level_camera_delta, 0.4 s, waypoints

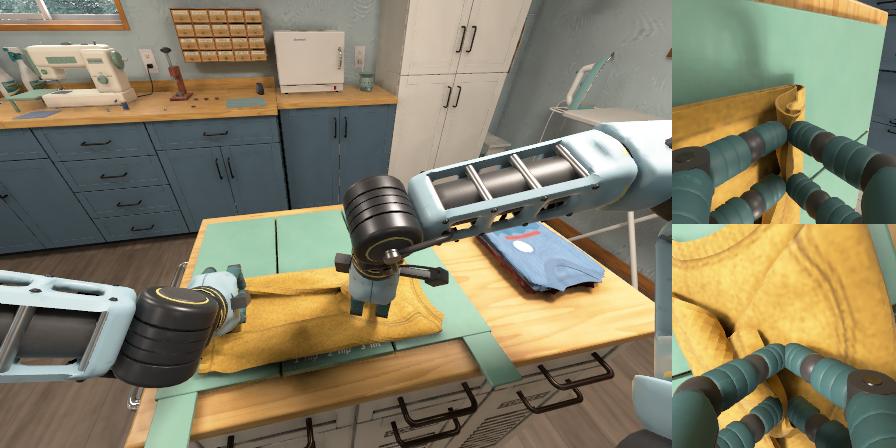R 59 362 284, 7 94 33, -20 34 -92, 0, tips 19 -4 132, 19 6 132, -19 8 130, -19 -7 130. L -181 368 295, -14 66 73, -13 -75 65, 0, tips 18 9 130, 19 -6 129, -19 -6 129, -19 9 130. Base. Camera 1253, 0 60 80, 100 0 0

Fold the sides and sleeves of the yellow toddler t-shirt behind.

R501501490504503499500t500518491i500473483m500477488r500522488 L501501497499500500500t500487494i500518490m500518490r500479489 B500500500
